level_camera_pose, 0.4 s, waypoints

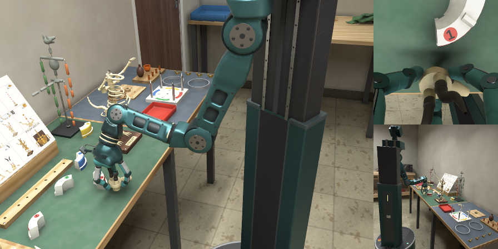R -275 763 956, 5 100 4, 74 -6 67, 40, tips 0 -28 152, 24 14 152, -25 15 152. Base. Camera 1592, -2 50 87, 100 4 0
R431691489505600504574494567040t500500500i500500500m500500500 B500500500

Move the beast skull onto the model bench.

R431692489505600504574494567025t500514495i484491493m517489493
